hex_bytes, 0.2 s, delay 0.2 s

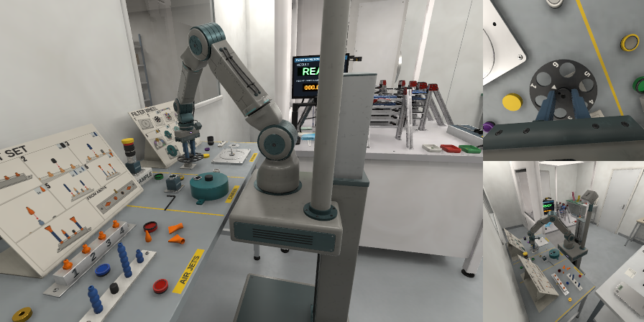R -258 360 1070, 1 100 0, -60 1 -80, 28. Base. Camera 420, -2 35 93, 100 5 0

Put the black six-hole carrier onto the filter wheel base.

8E25DF79B7F080991BFFE800800800
